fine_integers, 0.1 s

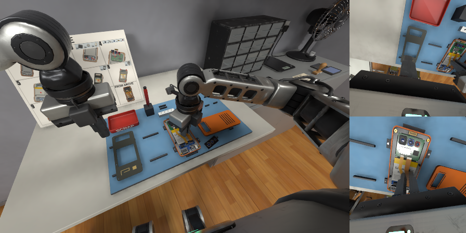R 364 -124 35, 0 0 -100, 58 -81 0, 9. L 348 107 140, 0 0 -100, 16 -99 0, 0. Base. Head -15 47. Camera 117 -20 406, 65 -17 -74, -26 -97 0
36442,-12435,3489,29874,9617,-22,885,34772,10660,13967,31306,2586,39,0,0,0,0,-2595,8283

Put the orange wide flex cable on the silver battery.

36441,-12435,3089,29871,9623,-13,620,34773,10665,13967,31307,2584,32,21,-12,-7,-2,-2617,8278
